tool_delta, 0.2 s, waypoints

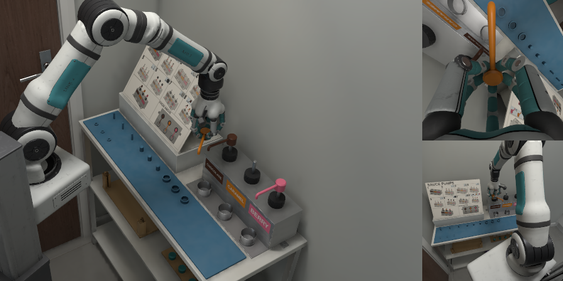R 80 1083 1337, 0 100 0, -39 0 92, 27, tips 0 -21 145, 20 -6 145, 13 17 146, -13 17 146, -20 -6 146. Base. Camera 1330, 6 64 77, 100 -9 0

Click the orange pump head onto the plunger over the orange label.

R474469488500500518485t500525484i465511473m476470470r523470471l535512472 B500500500
